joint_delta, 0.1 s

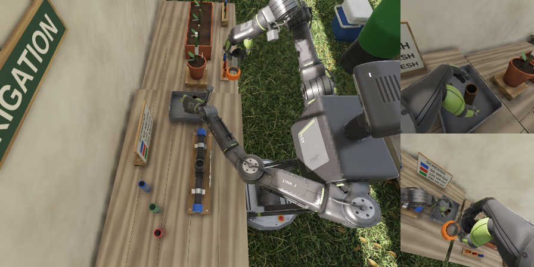R joints 152 72 -102 117 -82 102 -128, 358 -330 408, -1 0 -100, 98 -18 -1, 32, tips 15 21 124, 24 68 126, 6 68 126, -10 43 56, -22 42 51. L joints 76 -23 -90 41 65 -30 71, 523 -346 100, -18 -65 -74, -96 27 0, 66, tips 15 -6 124, 24 -87 125, 6 -87 125, -9 -40 65, -21 -39 59. Torso joints 403. Base. Camera 504 276 983, -1 -44 -90, -100 1 1

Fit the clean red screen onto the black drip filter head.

R501499500499501501500485t502525493i498488497m500487495r500500500l500500500 L525519482534512495528499t500501500i500500500m500500500r500500500l500499500 B500500500
